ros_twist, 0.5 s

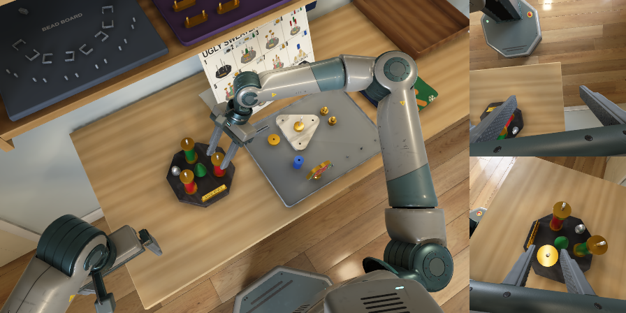R 591 -30 136, -7 45 -89, 99 16 0, 51. L 405 298 312, 0 0 -100, 0 100 0, 128. Base. Camera 204 151 1054, 36 -22 -91, -55 -84 -1

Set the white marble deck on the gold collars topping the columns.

right_twist: {linear: {x: 0.004, y: -0.200, z: -0.012}, angular: {x: 0.00, y: 0.00, z: 0.00}}
right_gripper: {position: 0.051}
left_twist: {linear: {x: 0.000, y: -0.001, z: 0.000}, angular: {x: 0.00, y: 0.00, z: 0.00}}
left_gripper: {position: 0.128}
cmd_vel: {linear: {x: 0.000, y: 0.000}, angular: {z: 0.000}}
